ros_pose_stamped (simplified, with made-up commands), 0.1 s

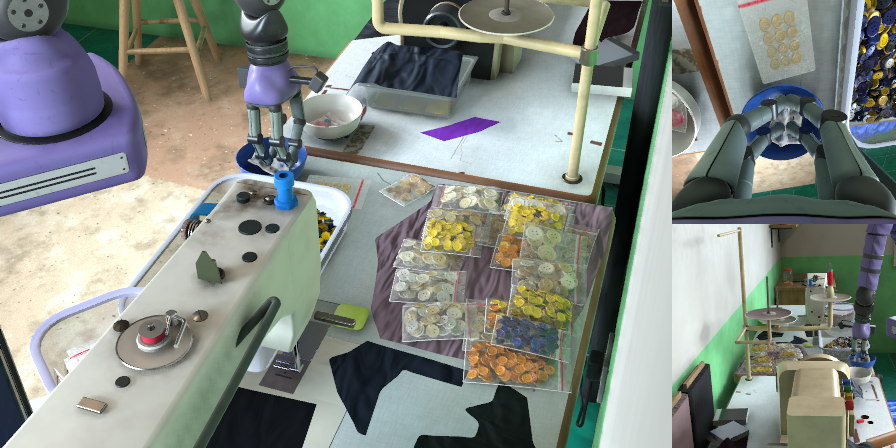R 362 -79 808, -1 -13 -99, -75 -65 9, 0, tips 18 -3 148, 18 9 149, -18 10 149, -18 -7 148. Camera 9 -1165 1532, 30 74 -60, 91 -40 -5
pose: {position: {x: 0.3621, y: -0.0788, z: 0.8075}, orientation: {x: 0.908, y: -0.414, z: 0.022, w: 0.062}}
gripper: {position: 0.0000}
thumb: {thumb_x: 0.0184, thumb_y: -0.0027, thumb_z: 0.1478}
index: {index_x: 0.0184, index_y: 0.0086, index_z: 0.1488}
middle: {middle_x: -0.0184, middle_y: 0.0095, middle_z: 0.1494}
ring: {ring_x: -0.0184, ring_y: -0.0069, ring_z: 0.1475}

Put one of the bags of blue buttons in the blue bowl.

pose: {position: {x: 0.3630, y: -0.0784, z: 0.8039}, orientation: {x: 0.908, y: -0.415, z: 0.022, w: 0.062}}
gripper: {position: 0.0001}
thumb: {thumb_x: 0.0184, thumb_y: -0.0032, thumb_z: 0.1453}
index: {index_x: 0.0184, index_y: 0.0041, index_z: 0.1447}
middle: {middle_x: -0.0184, middle_y: 0.0025, middle_z: 0.1444}
ring: {ring_x: -0.0184, ring_y: -0.0039, ring_z: 0.1445}
